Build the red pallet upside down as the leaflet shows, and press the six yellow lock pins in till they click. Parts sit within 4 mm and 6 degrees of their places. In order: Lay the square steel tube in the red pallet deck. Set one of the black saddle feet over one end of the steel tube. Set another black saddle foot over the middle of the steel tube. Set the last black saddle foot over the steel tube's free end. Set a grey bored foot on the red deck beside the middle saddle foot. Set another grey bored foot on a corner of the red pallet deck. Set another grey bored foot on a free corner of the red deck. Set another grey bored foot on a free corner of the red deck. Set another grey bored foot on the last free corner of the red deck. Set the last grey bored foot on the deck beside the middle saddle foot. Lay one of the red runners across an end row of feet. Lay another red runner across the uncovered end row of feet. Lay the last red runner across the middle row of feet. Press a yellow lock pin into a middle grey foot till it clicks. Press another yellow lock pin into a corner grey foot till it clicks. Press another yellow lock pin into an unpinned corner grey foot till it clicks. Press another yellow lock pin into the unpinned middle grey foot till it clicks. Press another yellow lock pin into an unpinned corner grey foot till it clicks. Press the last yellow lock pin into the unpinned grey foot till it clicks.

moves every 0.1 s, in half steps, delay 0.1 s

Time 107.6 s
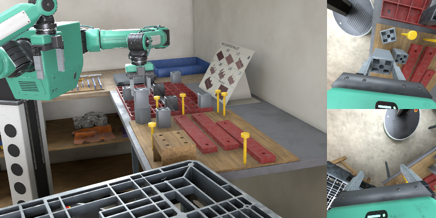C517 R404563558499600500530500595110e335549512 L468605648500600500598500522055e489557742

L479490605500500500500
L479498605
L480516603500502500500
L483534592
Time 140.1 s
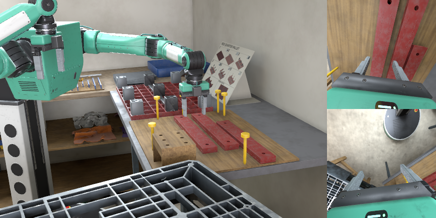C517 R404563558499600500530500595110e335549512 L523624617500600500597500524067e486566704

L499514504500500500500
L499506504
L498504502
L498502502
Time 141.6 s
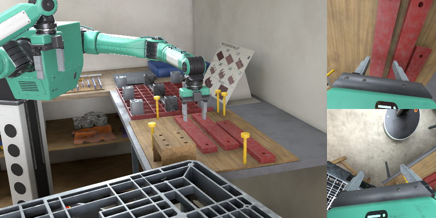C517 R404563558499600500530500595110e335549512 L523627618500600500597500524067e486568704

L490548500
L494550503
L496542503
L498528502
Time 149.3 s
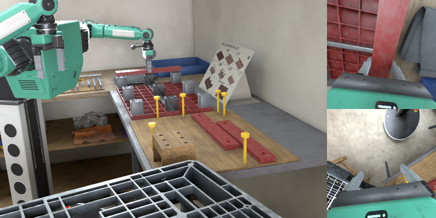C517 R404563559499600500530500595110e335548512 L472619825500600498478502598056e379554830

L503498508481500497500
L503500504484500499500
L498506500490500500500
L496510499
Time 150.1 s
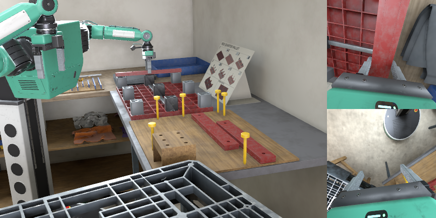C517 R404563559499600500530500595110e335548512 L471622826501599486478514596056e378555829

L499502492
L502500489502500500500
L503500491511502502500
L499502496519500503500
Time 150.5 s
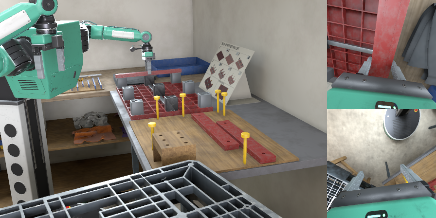C517 R404563559499600500530500595110e335548512 L472623824502599490478510597056e378555829

L498504498519500503500
L498504502511500502500
L498502502504500501500e502504500
Re502504500 Le500508500
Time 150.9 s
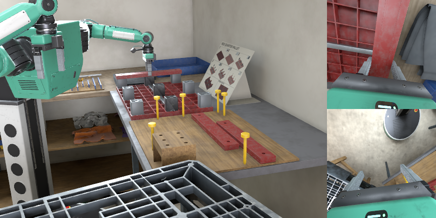C517 R404563559500600500530500596110e335549512 L472624825500600499478501598056e380553830

hold
hold
L496502501
L496504501500500500512
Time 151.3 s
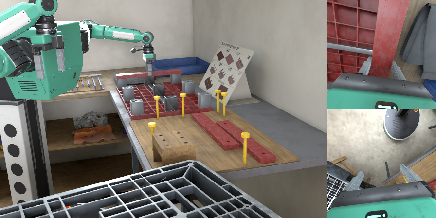C517 R404563559499600500530500595110e335548512 L472624825500600499478501598056e380554830

hold
hold
L498498500
L498494500
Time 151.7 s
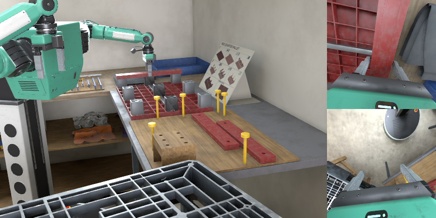C517 R404563559499600500530500595110e335548512 L472624825500600499478501598068e380554830

L498474498
L499454496
L505446483500504500500
L515450465502510500500
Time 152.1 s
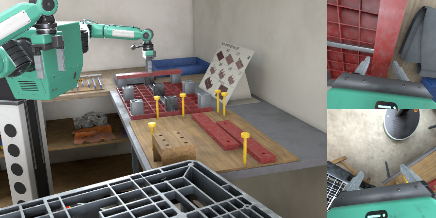C517 R404563559499600500530500595110e335548512 L472616823500600499479501598068e379554830

L522460452502522500500
L526474447500532500500
L525484445498536500500e535508502
L525488445500536500500e541512501
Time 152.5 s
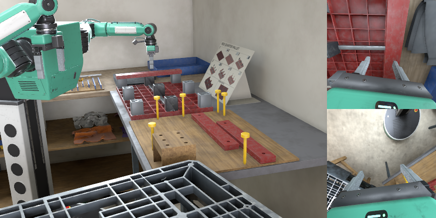C517 R404563559499600500530500595110e335548512 L478610812500600500500500600068e386554830

L525492445500536500500
L525494445500536500500
L525496443500536500500
L525496445500536500500
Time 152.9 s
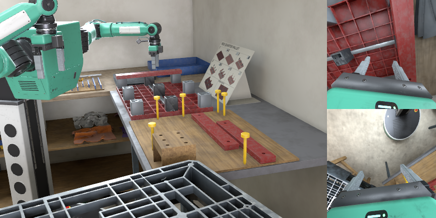C517 R404563559499600500530500595110e335548512 L484609800500600500528500596068e396555830

L527498445500536500500
L527498445498536498500
L525498445498536498500
L525500445500536500500
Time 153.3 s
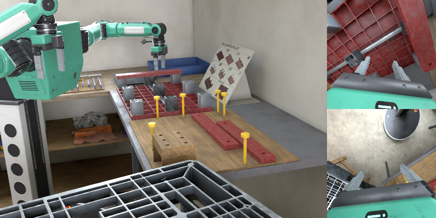C517 R404563559499600500530500595110e335548512 L491609788500600500553500585068e406555829

L525500445500536500500
L525500443500536500500
L525500445500536500500
L527500445500536498500
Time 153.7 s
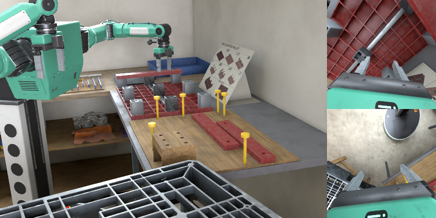C517 R404563559499600500530500595110e335548512 L497609775499600500575500567068e418556826

L525500445500534498500
L525500445500536500500
L525500445500536500500
L525500445498536500500
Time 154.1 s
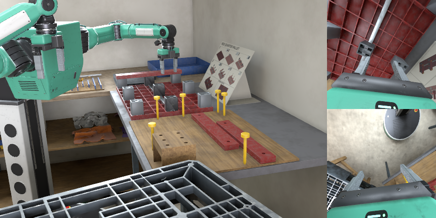C517 R404563559499600500530500595110e335548512 L503610763500600501590500544068e430557822

L526500447498534500500
L524500449500530498500
L521500454500518498500
L518500461
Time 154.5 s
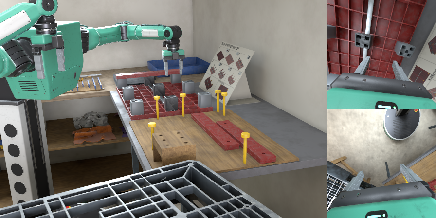C517 R404563559499600500530500595110e335548512 L508610752500600500597500524068e440559816

L509498478e524496486
L501498494
hold
hold
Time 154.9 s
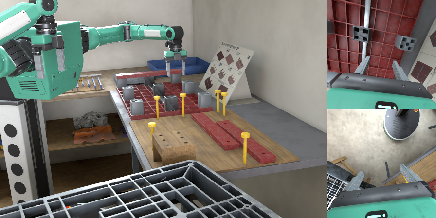C517 R404563559499600500530500595110e335548512 L510610749500600500597500524068e443558815

hold
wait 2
L498500502
hold
hold
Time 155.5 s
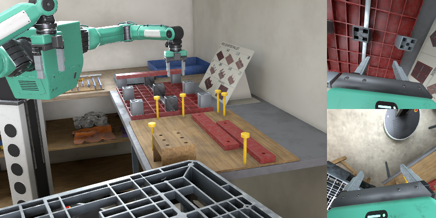C517 R404563559499600500530500595110e335548512 L510611749500600500597500524068e443558815

hold
B501498500
B504494500
B508487500
B512480500
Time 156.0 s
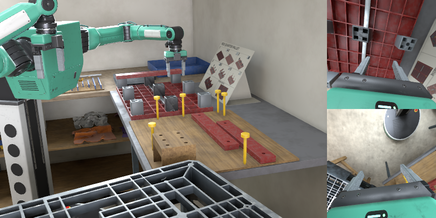C517 R404563557500600500530501595110e336548509 L510611748500600500597500524068e443558812

B516473500
B520467500
B523461501
B526456501
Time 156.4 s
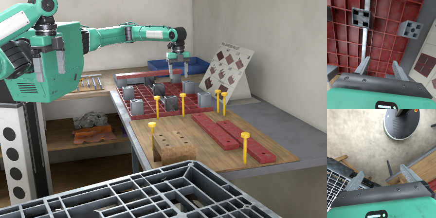C517 R408563543499600500530500595110e339548493 L514611733500600500597500524068e447558796

B529451500
B531448500
B533445500
B534443500
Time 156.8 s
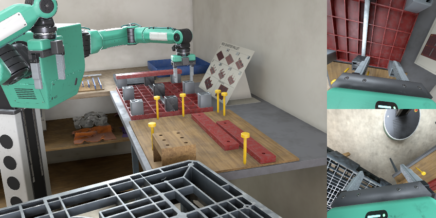C517 R414563518499600500530500596110e346548468 L520611708500600500597500524068e453558770

B535441501
B536440501
B536440500
B536440500
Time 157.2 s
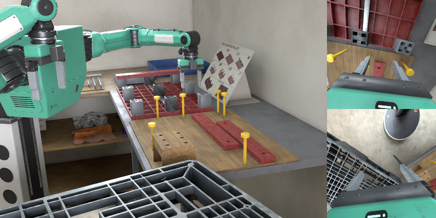C517 R421563488499600500529500596110e353548438 L527611679500600500597500524068e460558741

B534443501
B533445500
B531448500
B528452500
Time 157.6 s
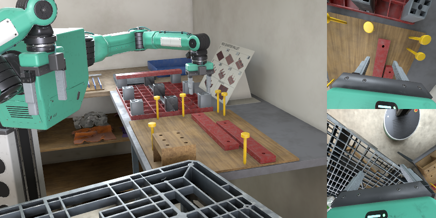C517 R429563460499600500529500596110e360548410 L534611651500600500597500524068e467558713

B525458501
B522463500
B519469500
B515475500
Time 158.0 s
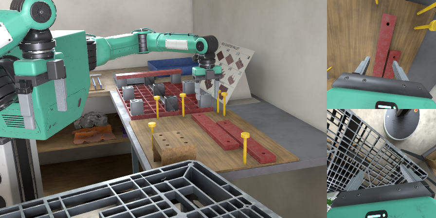C517 R434563439499600500529500596110e365548391 L539610630500600500597500524068e472558694

B511481500
B507488500
hold
hold
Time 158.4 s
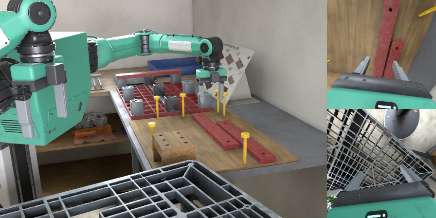C517 R436563431499600500529500596110e367548385 L541610622500600500597500524068e473558688

hold
hold
hold
hold
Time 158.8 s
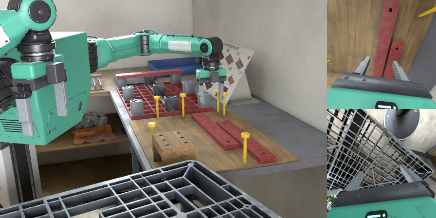C517 R436563432499600500529500596110e367548385 L541611623500600500597500524068e473558688

hold
hold
L489518498
L483538495500502500500
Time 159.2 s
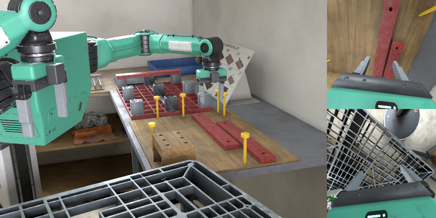C517 R436563432499600500529500596110e367548385 L541611623500600500597500524068e473558688

L481552495
L485560496
L489564498
L492564499
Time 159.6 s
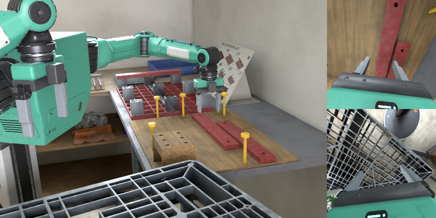C517 R436563432499600500529500596110e367548385 L538624622500600500597500523068e472561688

L494556499
L496546499
L498532500
L496522501
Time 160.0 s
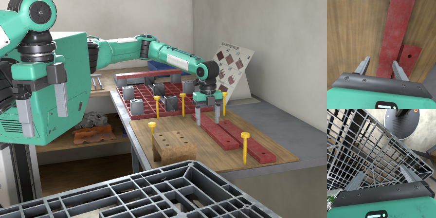C517 R436563432499600500529500596110e367548385 L537635621500600500597500523068e473563688

L488510498
L479500495
L481492497
L494486499
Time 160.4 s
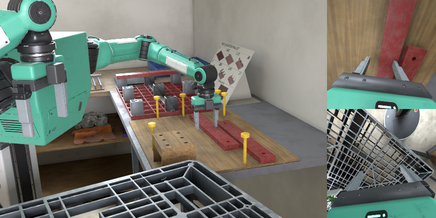C517 R436563432499600500529500596110e367548385 L534637621500600500597500523068e472563689

L519488505
L538498510
L528512508
L509522503
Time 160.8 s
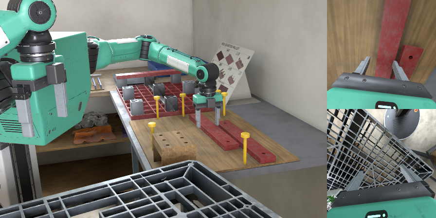C517 R436563432499600500529500596110e367548385 L539636622500600500597500523068e474564687

L498522500
L496516501
L498506500
hold
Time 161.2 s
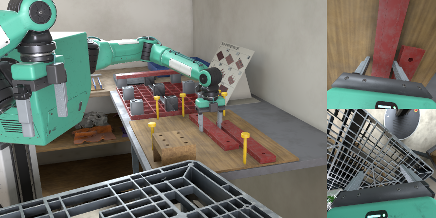C517 R436563432499600500529500596110e367548385 L539641622500600500597500523068e475565687

hold
hold
L498498500500500500460
L498498500500500500460
L498498500500500500460
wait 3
L498500500500500500460
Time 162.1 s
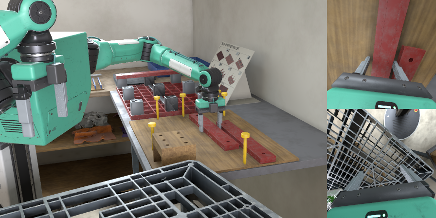C517 R436563432499600500529500596110e367548385 L540641622500600500597500523056e475565687

L498500500500500500490
L498500500500500500490
L498500500500500500490
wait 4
L498478500e502490500
L498452500e498484502
